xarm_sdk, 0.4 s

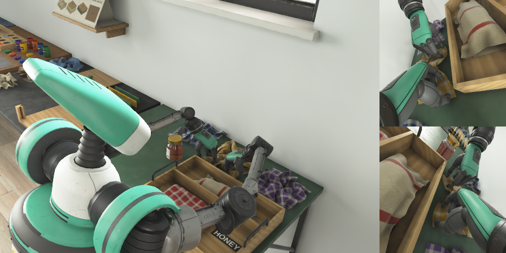R 666 -34 15, 4 0 -100, 9 100 0, 22, tips 15 21 125, 15 72 125, 7 44 74, -10 40 66, -21 39 60. L 659 103 15, 0 0 -100, -34 94 0, 22, tips 15 -21 124, 15 -72 125, 6 -44 74, -10 -41 66, -22 -39 60. Base. Camera -243 -641 888, 62 59 -52, 70 -71 5
right.set_servo_cartesian([666.3, -33.9, 15.1, -180.0, 2.4, 175.1])
right.set_gripper_position(193)
right.move_thumb(15.1, 21.2, 124.5)
right.move_index(15.5, 72.4, 125.5)
right.move_middle(6.7, 43.5, 74.2)
right.move_ring(-9.6, 40.1, 65.9)
right.move_little(-21.4, 38.7, 59.7)
left.set_servo_cartesian([658.8, 103.0, 14.7, -180.0, 0.2, -159.9])
left.set_gripper_position(191)
left.move_thumb(14.9, -21.3, 124.0)
left.move_index(15.4, -72.2, 125.0)
left.move_middle(6.3, -43.6, 74.2)
left.move_ring(-9.9, -40.6, 65.9)
left.move_little(-21.5, -39.0, 59.8)
base.move(0.0, 0.0, 0.0)

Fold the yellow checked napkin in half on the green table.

right.set_servo_cartesian([666.7, -33.8, 11.7, -179.9, 2.3, 175.1])
right.set_gripper_position(192)
right.move_thumb(15.2, 21.1, 124.5)
right.move_index(14.4, 72.4, 125.5)
right.move_middle(6.6, 43.5, 74.2)
right.move_ring(-9.6, 40.2, 65.7)
right.move_little(-21.0, 39.4, 59.5)
left.set_servo_cartesian([658.0, 103.2, 11.2, -180.1, 0.1, -159.9])
left.set_gripper_position(192)
left.move_thumb(15.0, -21.2, 124.0)
left.move_index(14.3, -72.2, 125.9)
left.move_middle(6.2, -43.6, 74.2)
left.move_ring(-9.9, -40.6, 65.5)
left.move_little(-21.3, -39.0, 59.8)
base.move(0.0, -0.1, 0.0)
